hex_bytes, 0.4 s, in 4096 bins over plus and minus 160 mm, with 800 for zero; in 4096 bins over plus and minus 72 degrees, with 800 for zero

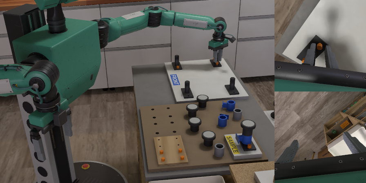R -261 611 830, 0 100 0, 46 0 89, 110. L 416 881 1940, 0 100 0, -83 0 -56, 23. Base. Camera 942, -3 48 88, 100 5 0

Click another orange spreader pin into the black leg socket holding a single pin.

8008008008008008000007FF8037E5800800800C95800800800
